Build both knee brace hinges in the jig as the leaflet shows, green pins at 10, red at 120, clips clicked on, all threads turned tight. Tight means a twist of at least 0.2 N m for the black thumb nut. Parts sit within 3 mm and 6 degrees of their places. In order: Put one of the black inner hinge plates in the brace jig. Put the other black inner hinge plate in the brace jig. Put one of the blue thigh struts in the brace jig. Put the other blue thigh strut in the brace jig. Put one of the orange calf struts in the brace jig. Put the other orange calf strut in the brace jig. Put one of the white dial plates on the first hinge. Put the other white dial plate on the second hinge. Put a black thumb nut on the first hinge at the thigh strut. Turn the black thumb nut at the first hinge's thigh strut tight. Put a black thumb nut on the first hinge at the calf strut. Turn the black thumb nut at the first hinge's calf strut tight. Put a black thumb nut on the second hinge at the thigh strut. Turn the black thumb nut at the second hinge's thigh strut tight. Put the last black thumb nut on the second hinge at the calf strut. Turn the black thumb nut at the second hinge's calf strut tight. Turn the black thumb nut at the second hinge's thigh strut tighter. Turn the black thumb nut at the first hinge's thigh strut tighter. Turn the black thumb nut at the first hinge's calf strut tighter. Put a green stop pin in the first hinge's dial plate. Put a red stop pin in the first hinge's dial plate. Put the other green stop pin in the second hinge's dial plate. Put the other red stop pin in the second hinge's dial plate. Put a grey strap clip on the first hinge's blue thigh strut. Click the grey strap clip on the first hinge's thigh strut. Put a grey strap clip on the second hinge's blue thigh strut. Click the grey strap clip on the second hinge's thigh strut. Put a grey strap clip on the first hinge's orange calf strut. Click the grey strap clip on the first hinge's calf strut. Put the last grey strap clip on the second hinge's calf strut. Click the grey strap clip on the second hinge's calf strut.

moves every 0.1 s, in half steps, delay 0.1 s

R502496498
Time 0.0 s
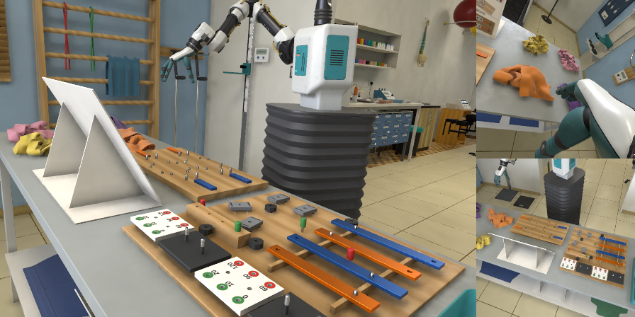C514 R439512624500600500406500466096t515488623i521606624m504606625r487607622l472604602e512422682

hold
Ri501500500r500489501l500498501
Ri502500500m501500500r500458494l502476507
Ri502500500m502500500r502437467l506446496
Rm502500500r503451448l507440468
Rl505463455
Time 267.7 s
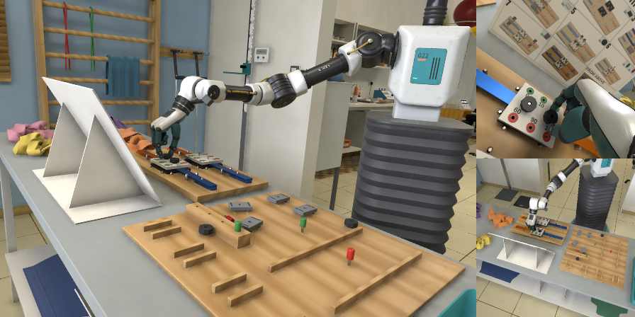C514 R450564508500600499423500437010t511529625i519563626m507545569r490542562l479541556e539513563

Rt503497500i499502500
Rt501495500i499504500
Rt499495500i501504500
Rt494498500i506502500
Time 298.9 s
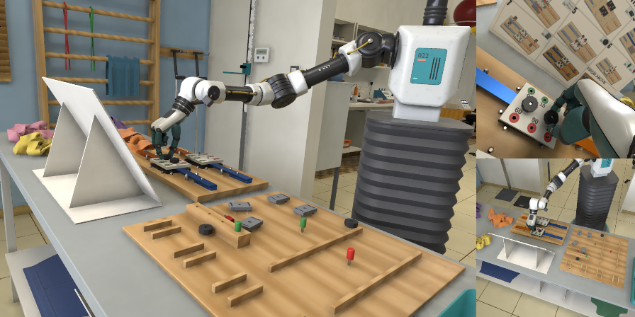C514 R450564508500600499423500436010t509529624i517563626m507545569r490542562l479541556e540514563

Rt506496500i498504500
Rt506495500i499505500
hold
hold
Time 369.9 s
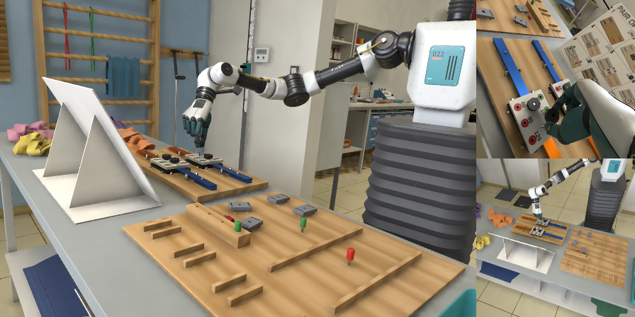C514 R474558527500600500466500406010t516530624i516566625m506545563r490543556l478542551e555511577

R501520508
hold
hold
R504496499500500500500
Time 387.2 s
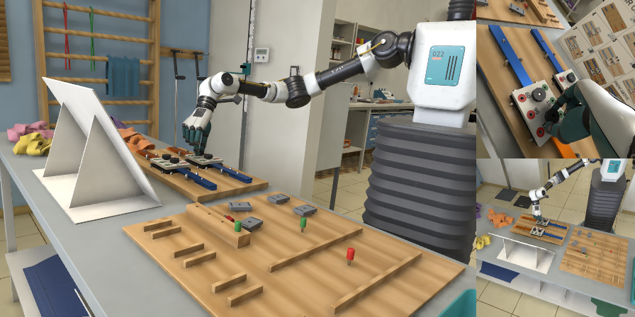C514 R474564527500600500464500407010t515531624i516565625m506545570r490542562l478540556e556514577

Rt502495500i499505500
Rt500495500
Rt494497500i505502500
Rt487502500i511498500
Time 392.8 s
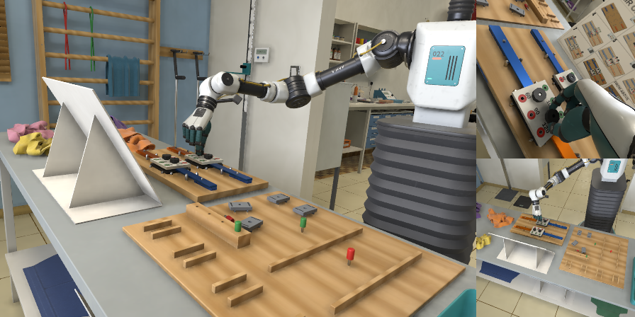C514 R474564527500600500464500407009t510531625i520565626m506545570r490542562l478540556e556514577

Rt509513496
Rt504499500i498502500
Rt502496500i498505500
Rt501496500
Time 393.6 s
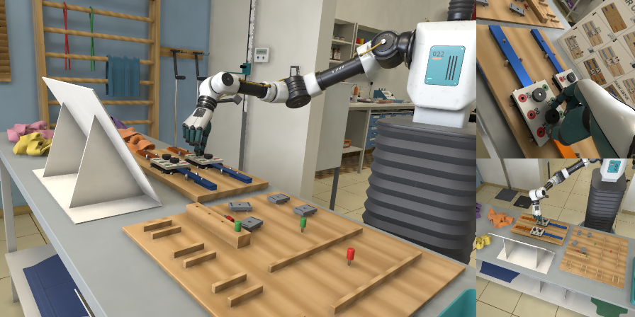C514 R474564527500600500464500407016t509526625i522569626m506545570r490542562l478540556e556514577

Rt495509499i506492499
Rt504511499i497490498
Rt510513498i493487497
Rt511508499i494491497
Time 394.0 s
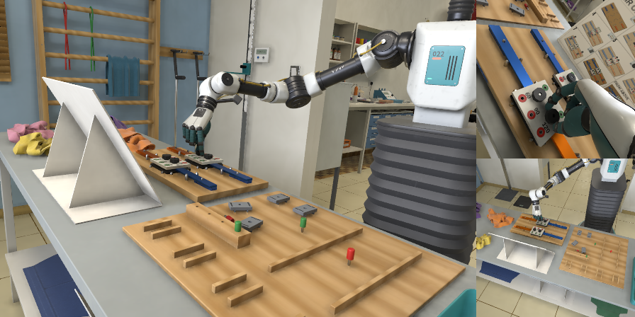C514 R474564527500600500464500407001t501536624i530560625m506545570r490542562l478540556e556514577

Ri495492497
Rt511507499i495492497
Rt511508498i494492497
Rt512508497i493492496
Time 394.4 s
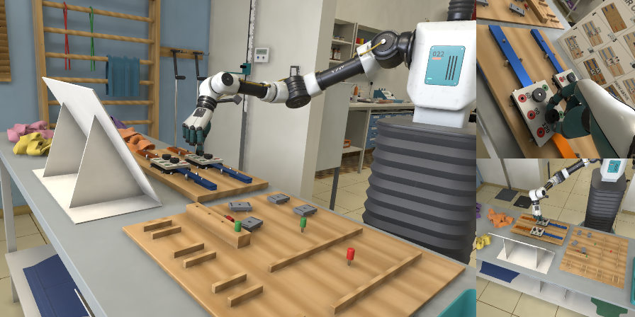C514 R474564527500600500464500407004t504535625i527561625m506545570r490542562l478540556e556514577

Rt513509496
Rt513511496i494490496
Rt512512496i495489497
hold
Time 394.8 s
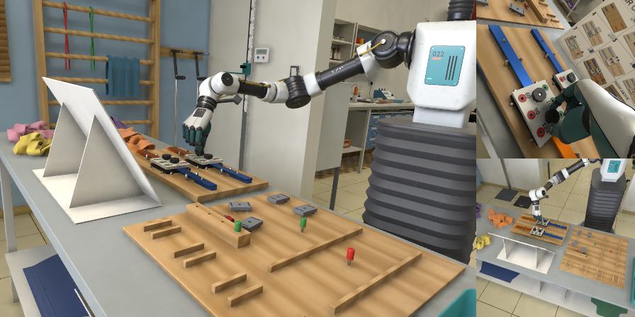C514 R474564527500600500464500407010t511530624i519565625m506545570r490542562l478540556e556514577

Rt504500500i497500500
Rt502498500i498503500
Rt502496500i499504500
Rt499497500i502503500
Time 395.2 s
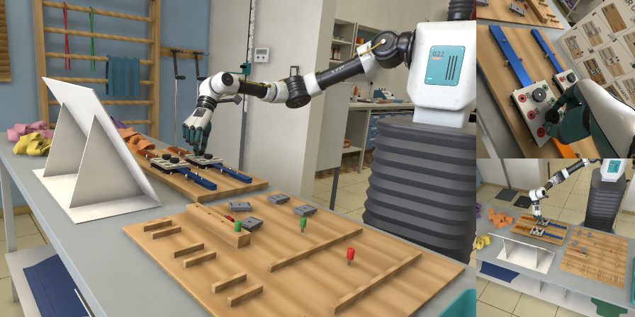C514 R474564527500600500464500407014t517528625i515568625m506545570r490542562l478540556e556514577

Rt492499500i508501500
Rt485504500i513497500
Rt484507500i514493500
Rt491508499i509492499
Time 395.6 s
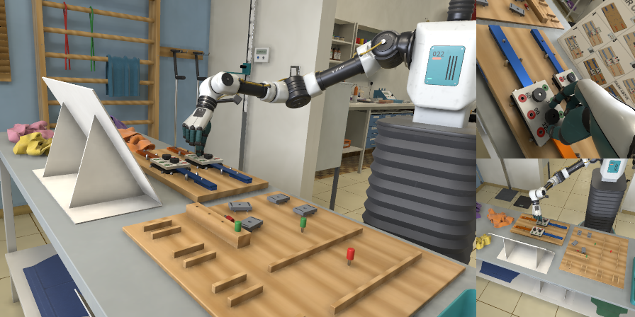C514 R474564527500600500464500407014t505528625i526568626m506545570r490542562l478540556e556514577

Rt501510499i501491499
Rt508512498i495489497
Rt510512499i493488497
Rt510508499i494491497
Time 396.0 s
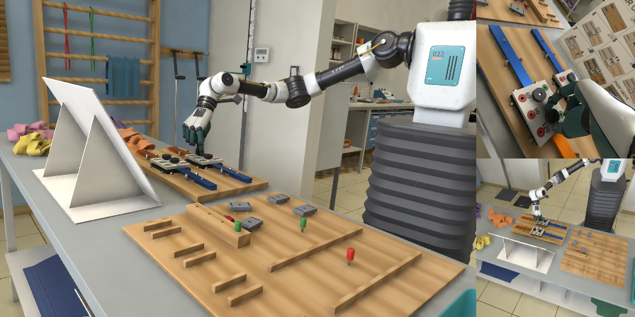C514 R474564527500600500464500407002t502536624i530560625m506545570r490542562l478540556e556514577

Rt510508499i494491497
Rt511508498i494491496
Rt512508497i493491496
Rt513509497i493491496
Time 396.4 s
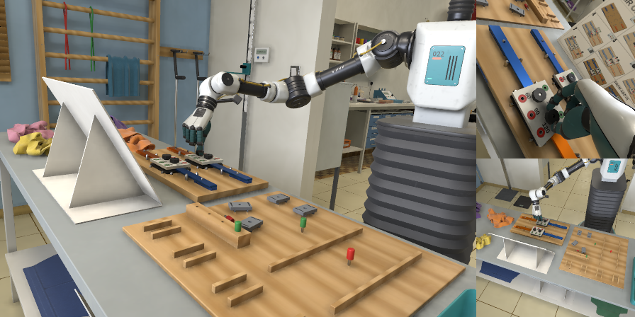C514 R474564527500600500464500407005t504534624i526562625m506545570r490542562l478540556e556514577

Rt513510496i493490496
Rt512512496
Rt511514496i496488496
hold
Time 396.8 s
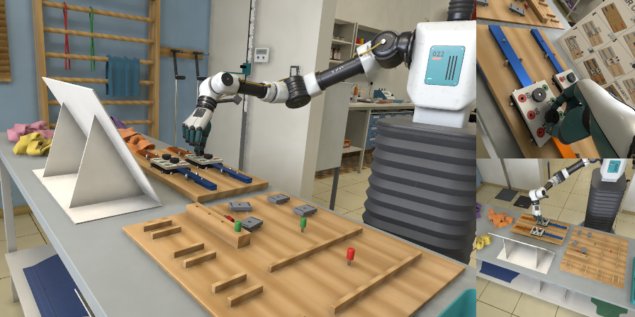C514 R474564527500600500464500407011t513530624i518566625m506545570r490542562l478540556e556514577

Rt503499500i498502500
Rt501496499i499505500
Rt499496500i500504500
Rt494498500i505502500
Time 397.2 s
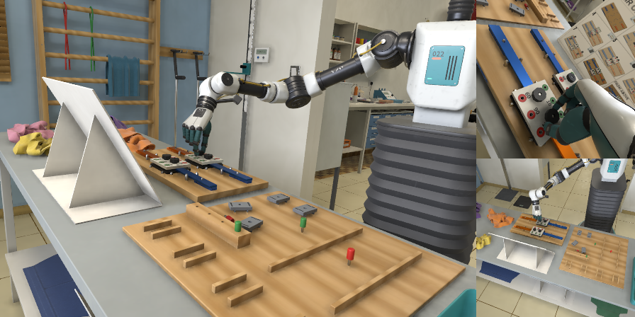C514 R474564527500600500464500407015t517528624i515569625m506545570r490542562l478540556e556514577

Rt487501500i512498500
Rt484506500i515494500
Rt488508500i511492500
Rt497509499i504492499
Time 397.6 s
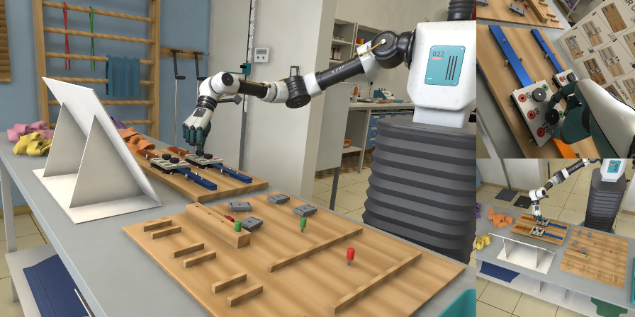C514 R474564527500600500464500407012t502529625i529566625m506545570r490542562l478540556e556514577

Rt505511499i496490498
Rt509512499i493488497
Rt510508500i494491498
Rt510507499i495492497
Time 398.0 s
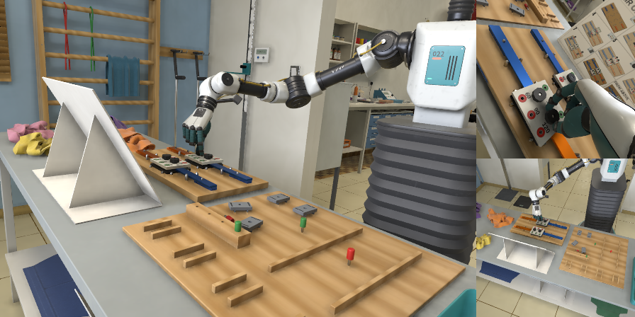C514 R474564527500600500464500407001t502536624i528560625m506545570r490542562l478540556e556514577

Rt511507499i495492497
Rt511508497i494492496
Rt512509497i494491496
Rt512510496i494491496
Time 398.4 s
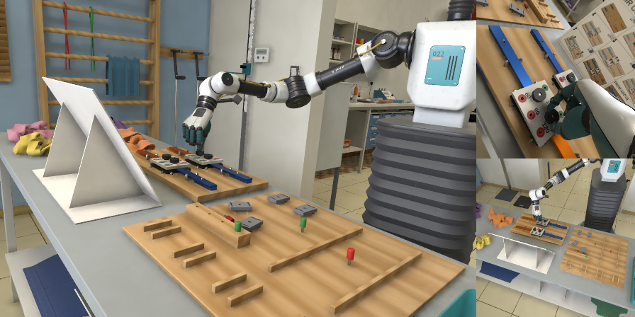C514 R474564527500600500464500407006t506533625i525563625m506545570r490542562l478540556e556514577

Rt511511496i494490496
Rt510512496
Rt509513496i497488497
Rt504499500i498501500
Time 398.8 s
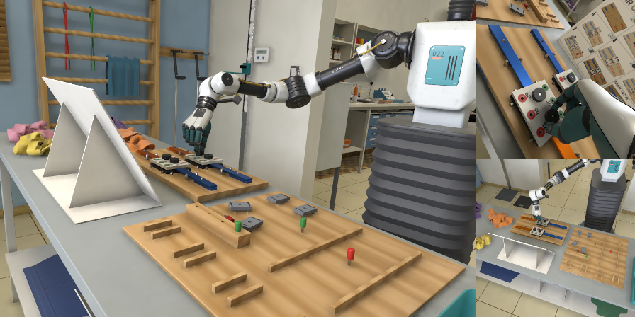C514 R474564527500600500464500407010t514531624i517565625m506545570r490542562l478540556e556514577

Rt502496499i498504500
Rt501495500i499505500
Rt497497500i502503500
Rt490500500i509500500
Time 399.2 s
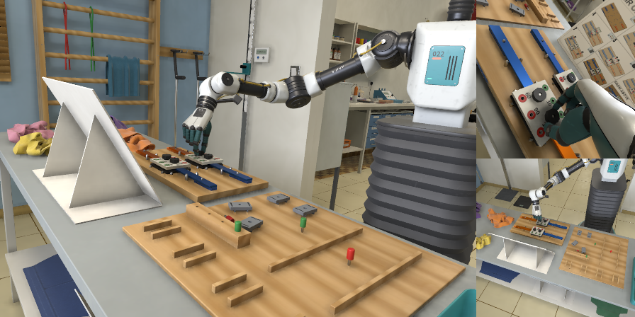C514 R474564527500600500464500407017t516526624i515570625m506545570r490542562l478540556e556514577

Rt485505500i514496500
Rt485508500i514493500
Rt493508500i507492500
Rt502510499i499490498
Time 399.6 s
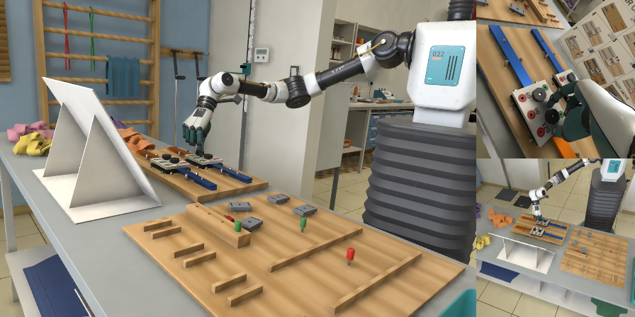C514 R474564527500600500464500407009t500531625i531565626m506545570r490542562l478540556e556514577

Rt509512499i494488497
Rt510512498i494488496
Rt510507499i494491497
Rt510507499i494492497
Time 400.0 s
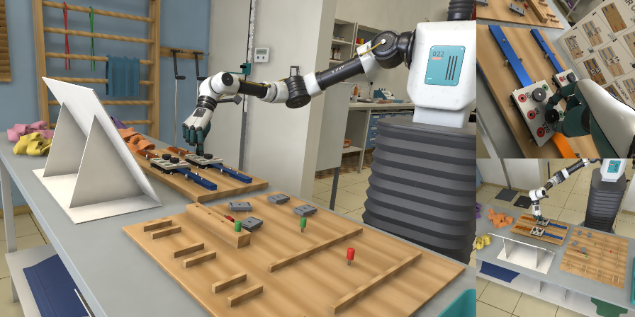C514 R474564527500600500464500407001t503536624i529560625m506545570r490542562l478540556e556514577

Rt511507498
Rt512508497i494492496
Rt513509497i493491496
Rt513510496i493490496
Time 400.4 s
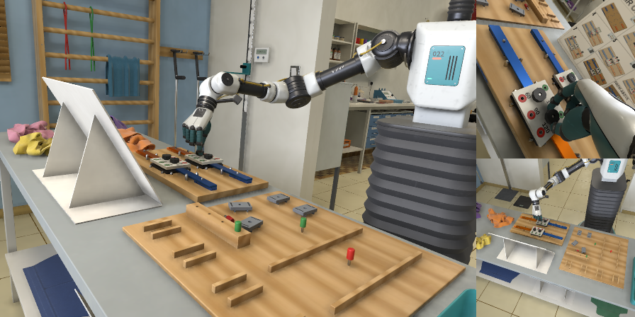C514 R474564527500600500464500407007t507532624i523564625m506545570r490542562l478540556e556514577

Rt512512496i494489496
Rt510513496i496488497
Rt508514496
R504496501t503499499i499502500
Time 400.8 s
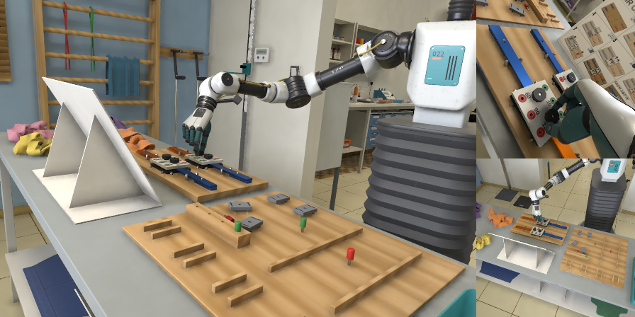C514 R474564527500600500464500407011t515530625i515566625m506545570r490542562l478540556e556514577

Rt502496500i500505500
Rt500496500i501504500
Rt493498500i506502500
Rt486502500i512497500
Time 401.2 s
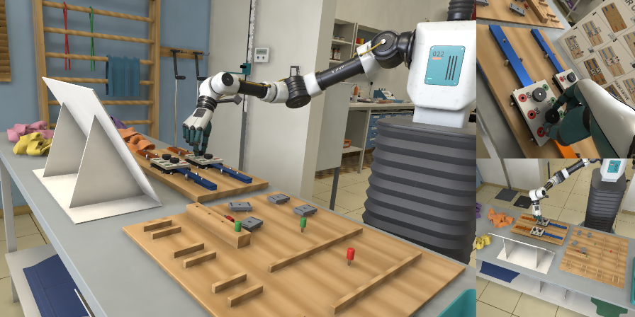C514 R474564527500600500464500407017t515526624i517570626m506545570r490542562l478540556e556514577

R502496500t484507500i515493500
Rt489508500i510492500
Rt498510500i502491499
Rt506512499i495489497
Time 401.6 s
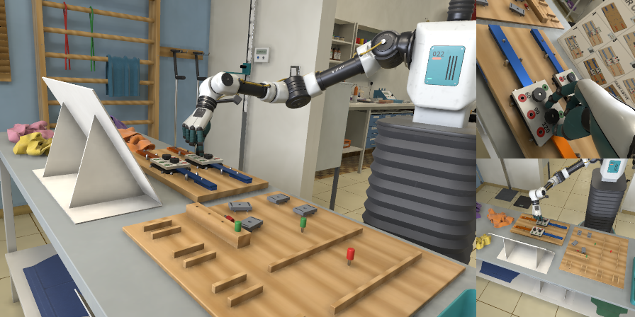C514 R474564527500600500464500407005t500534625i531562626m506545570r490542562l478540556e556514576

Rt510513498i493488496
Rt511508499i494491497
Rt511507499
Rt512507499i494491497
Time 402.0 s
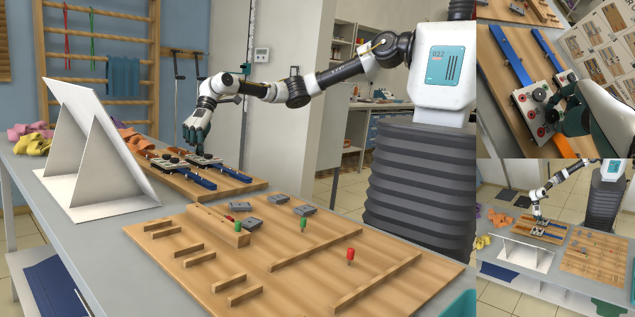C514 R474565527500600500464500407002t502536624i528561625m506545570r490542562l478540556e556514576

Rt512508497i494491496
Rt512509497i493490496
Rt512511496i494490496
Rt511512496i494489496
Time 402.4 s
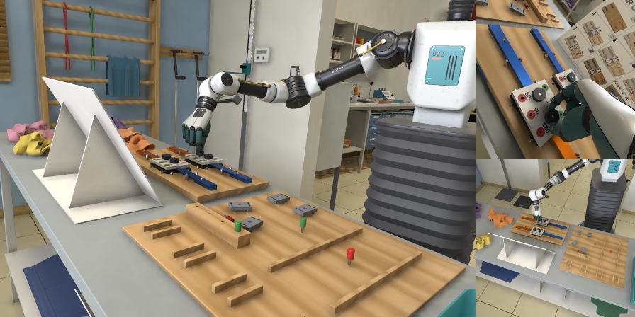C514 R474565527500600500464500407008t509532625i522564626m506545570r490542562l478540556e556514576

Rt510513495i496488496
Rt508513496
Rt503499500i498501500
Rt501496500i498504500
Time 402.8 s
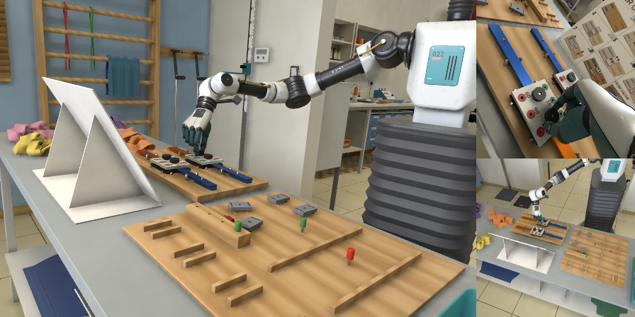C514 R473565527500600500464500407011t517530625i515566625m506545570r490542562l478540556e556514576

Rt500495500i499505500
Rt496497500i504503500
Rt489501500i511500500
Rt485505500i515495500
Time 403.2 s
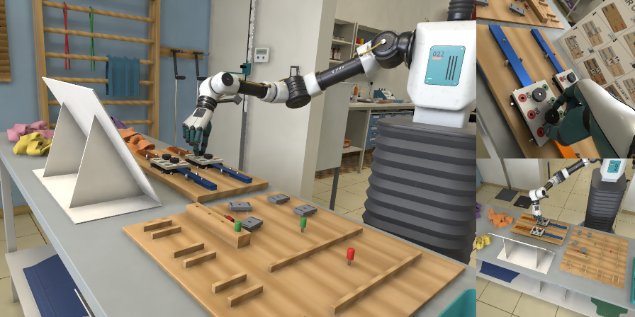C514 R474564527500600500464500407017t512526625i520570625m506545570r490542562l478540556e556514577

Rt486508500i513493500
Rt494509499i505492499
Rt503511499i497489498
Rt509513498i493487497
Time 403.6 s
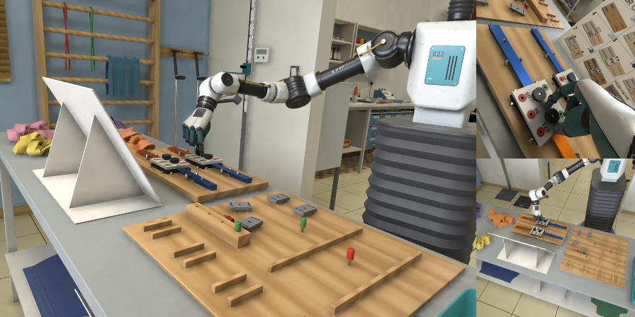C514 R474564527500600500464500407004t500535624i531562625m506545570r490542562l478540556e556514576

Rt511507500i494491498
Rt511506499
Ri495492497
Rt511507497i494492496
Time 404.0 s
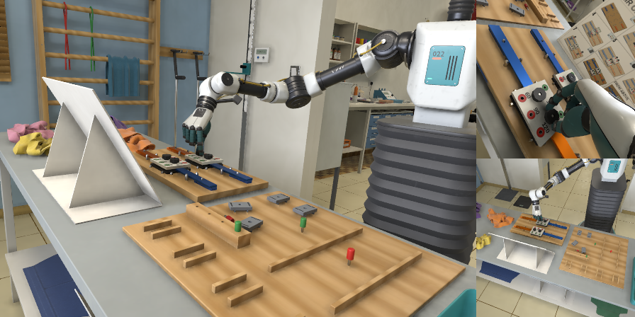C514 R474564527500600500464500407002t504536625i528561626m506545570r490542562l478540556e556514576

Rt511508497i493491496
Rt512509497i493491496
Rt512511496i494490496
Rt511512496i496489496
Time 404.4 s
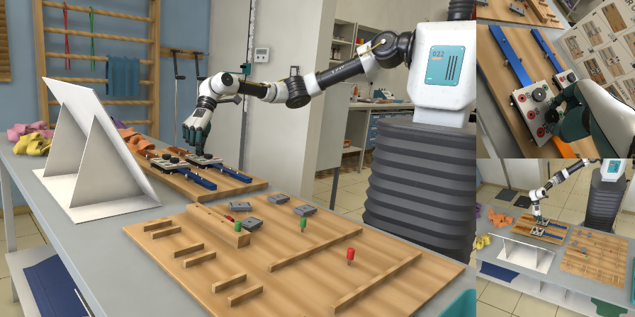C514 R474565527500600500464500407009t509531625i520564625m506545570r490542562l478540556e556514576

Rt509513496i497488497
Rt504500500i497501500
Rt502497500i498503500
Rt502496500i500504500
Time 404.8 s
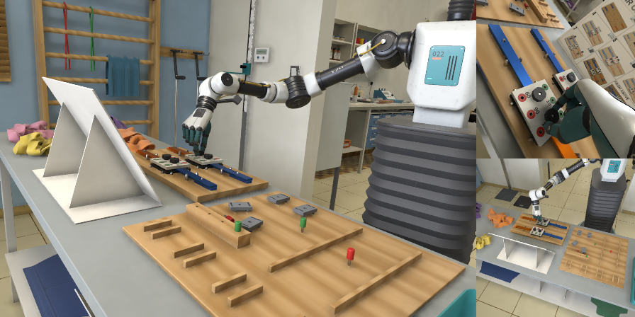C514 R474564527500600500464500407013t516529625i515567625m506545570r490542562l478540556e556514577

Rt499497500i502503500
Rt492499500i508501500
Rt485503500i513497500
Rt484507500i514493500
